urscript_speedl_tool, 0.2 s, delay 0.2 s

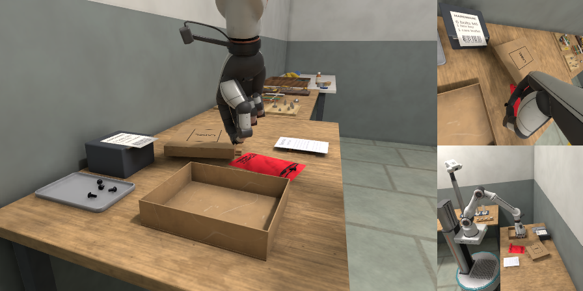R 51 195 576, 20 92 -34, -18 38 91, 0, tips 25 56 154, 26 76 156, 9 63 89, -14 60 80, -31 60 72. Base. Camera 283, 0 33 95, 100 -1 0

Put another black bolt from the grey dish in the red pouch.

speedl(in_tool([-0.118, 0.040, 0.036, -0.23, 0.18, 0.64]), a=5)
rq_move(255)
set_thumb([0.000, 0.000, 0.000])
set_index([0.000, 0.000, 0.000])
set_middle([0.000, 0.000, 0.000])
set_ring([0.000, 0.000, 0.000])
set_little([0.000, 0.000, 0.000])
set_base([0.000, 0.000, 0.00])
